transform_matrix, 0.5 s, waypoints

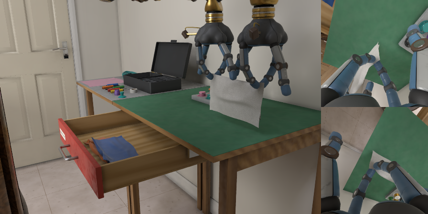R 648 -82 979, 0 0 -100, 37 93 0, 195, tips 0 -116 177, 9 0 177, 0 136 163, -10 0 178. L 679 126 978, -1 0 -100, 37 93 -1, 195, tips 0 117 177, 9 0 178, 0 -138 162, -10 0 177. Base. Camera -70 -560 1134, 58 78 -26, 80 -60 -3
right matrix: -0.928 0.372 -0.001 0.648 0.372 0.928 0.001 -0.082 0.001 0.000 -1.000 0.979; gripper: 0.195; thumb: 0.000 -0.116 0.177; index: 0.009 0.000 0.177; middle: 0.000 0.136 0.163; ring: -0.010 0.000 0.178
left matrix: -0.929 0.370 -0.005 0.679 0.370 0.929 -0.005 0.126 0.003 -0.006 -1.000 0.978; gripper: 0.195; thumb: 0.000 0.117 0.177; index: 0.009 0.000 0.178; middle: 0.000 -0.138 0.162; ring: -0.010 0.000 0.177
base: 0.000 0.000 0.000

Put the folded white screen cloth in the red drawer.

right matrix: -0.928 0.373 -0.001 0.639 0.373 0.928 0.000 -0.067 0.001 0.000 -1.000 0.979; thumb: 0.000 -0.117 0.178; index: 0.004 0.000 0.174; ring: -0.004 0.000 0.174
left matrix: -0.929 0.370 -0.005 0.670 0.370 0.929 -0.005 0.142 0.003 -0.006 -1.000 0.978; index: 0.003 0.000 0.175; middle: 0.000 -0.139 0.161; ring: -0.003 0.000 0.173
